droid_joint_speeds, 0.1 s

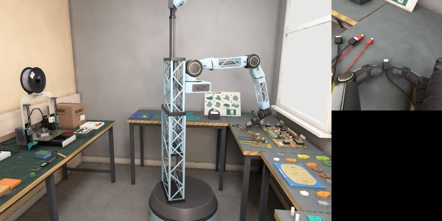R joints 2 79 -3 86 79 53 -83, 724 165 15, 3 76 -65, 99 9 15, 17, tips 0 -21 158, 30 125 157, 0 19 160, -30 123 159. Torso joints 738. Base. Camera -506 -1774 635, 19 96 -21, 98 -19 0

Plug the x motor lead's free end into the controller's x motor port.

[0.00, 0.01, 0.00, -0.01, 0.00, 0.00, 0.00, 0.89, 0.000, 0.000, 0.000, 0.000, 0.000, 0.000, 0.000, 0.000, 0.000, 0.000, 0.000, 0.000, -0.001, 0.000, 0.000, 0.00]
